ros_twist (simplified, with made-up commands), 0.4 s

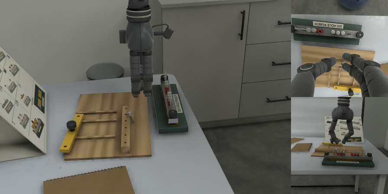R 762 64 101, -1 7 -100, -34 94 7, 15, tips 0 -19 177, 15 17 178, -15 18 178. Camera 504 907 553, 25 -84 -48, -96 -26 -3

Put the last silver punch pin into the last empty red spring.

twist: {linear: {x: 0.026, y: 0.021, z: -0.007}, angular: {x: -0.02, y: 0.00, z: -0.72}}
gripper: {position: 0.014}
thumb: {thumb_x: 0.000, thumb_y: 0.000, thumb_z: 0.000}
index: {index_x: 0.000, index_y: 0.000, index_z: 0.000}
middle: {middle_x: 0.000, middle_y: 0.000, middle_z: 0.000}
